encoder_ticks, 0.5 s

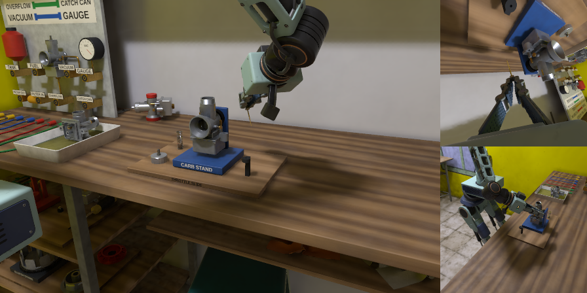R joints 69 41 24 97 54 58 -124, 544 -255 163, 67 54 -52, -63 78 0, 6. Torso joints 344. Camera -167 -513 328, 85 40 -34, 42 -91 -2
2827,2509,2319,3151,2664,2713,632,6,344

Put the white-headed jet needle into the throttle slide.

2930,2648,2434,3132,2732,2994,500,6,344
